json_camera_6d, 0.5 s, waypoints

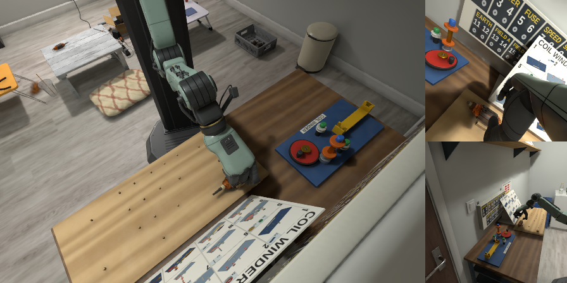R 68 83 649, 5 54 84, 61 65 -45, 26, tips 22 25 129, 22 88 131, 8 53 90, -13 48 80. Base. Camera 673, -5 -54 -84
{"arm": {"position": [0.068, 0.083, 0.649], "rotation": [0.795, -0.531, 0.294, 0.605, 0.654, -0.453], "gripper": 0.026, "thumb": [0.022, 0.025, 0.129], "index": [0.022, 0.088, 0.131], "middle": [0.008, 0.053, 0.090], "ring": [-0.013, 0.048, 0.080]}, "base": [0.000, 0.000, 0.000]}

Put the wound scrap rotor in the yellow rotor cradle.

{"arm": {"position": [0.070, 0.110, 0.692], "rotation": [0.803, -0.521, 0.289, 0.594, 0.658, -0.463], "gripper": 0.026, "thumb": [0.023, 0.026, 0.128], "index": [0.022, 0.089, 0.131], "middle": [0.008, 0.053, 0.090], "ring": [-0.013, 0.048, 0.079]}, "base": [0.000, 0.000, 0.000]}
